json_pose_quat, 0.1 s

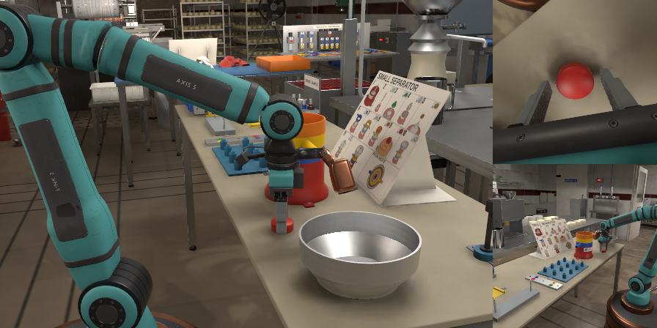R 363 -226 15, 0 0 -100, 65 76 0, 68. Camera -234 -986 445, 53 79 -30, 83 -56 -3
{"arm": {"position": [0.363, -0.226, 0.015], "rotation": [0.000, -0.344, -0.939, -0.001], "gripper": 0.068}}

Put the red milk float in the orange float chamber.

{"arm": {"position": [0.363, -0.226, 0.013]}}
